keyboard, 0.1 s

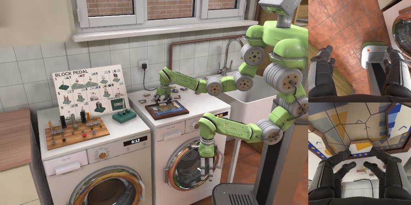R 50 718 1511, -7 92 38, -98 0 -19, 43, tips 19 -28 147, 18 31 147, -18 18 145, -18 -17 145. L 236 792 910, 0 100 0, 5 0 100, 126, tips 18 74 147, 18 -74 147, -18 -74 147, -18 74 147. Base. Camera 1603, 0 43 90, 100 1 0

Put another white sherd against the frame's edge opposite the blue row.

R> x14 thumb 0 -4 1 index 0 7 2
